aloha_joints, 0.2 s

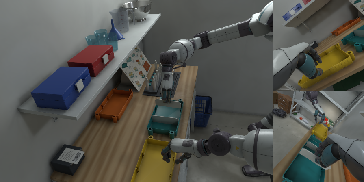R joints 84 42 -63 99 80 -59 -22, 732 -60 112, 4 5 -100, 35 94 6, 0, tips 21 48 152, 34 68 154, 8 67 153. L joints 84 70 -77 104 42 -23 39, 774 357 89, 32 -11 -94, -89 32 -34, 20, tips 21 -38 153, 34 -78 155, 9 -79 155. Torso joints 451. Base. Camera 870 963 883, 4 -83 -55, -99 3 -12
[1.458, 1.227, -1.341, 1.818, 0.730, -0.408, 0.684, 0.17, 0.021, -0.038, 0.153, 0.034, -0.078, 0.155, 0.009, -0.079, 0.155, 1.462, 0.726, -1.105, 1.734, 1.401, -1.029, -0.385, 0.00, 0.021, 0.048, 0.152, 0.034, 0.068, 0.154, 0.008, 0.067, 0.153, 0.451, 0.000, 0.000, 0.000]

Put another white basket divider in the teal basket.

[1.459, 1.227, -1.341, 1.817, 0.731, -0.408, 0.683, 0.17, 0.021, -0.038, 0.153, 0.034, -0.078, 0.154, 0.009, -0.078, 0.155, 1.461, 0.720, -1.106, 1.721, 1.414, -1.031, -0.413, 0.00, 0.023, 0.064, 0.147, 0.032, 0.061, 0.151, 0.008, 0.059, 0.150, 0.451, 0.000, 0.000, 0.000]
